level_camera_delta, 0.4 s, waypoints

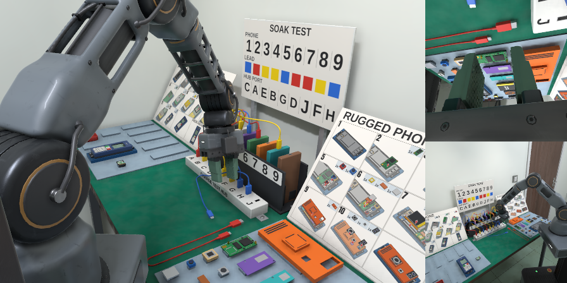R 29 393 712, 9 95 -30, 89 6 46, 32. Base. Camera 1307, 0 39 92, 100 0 0

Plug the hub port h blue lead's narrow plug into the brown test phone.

R474522497454506478500 B500500500
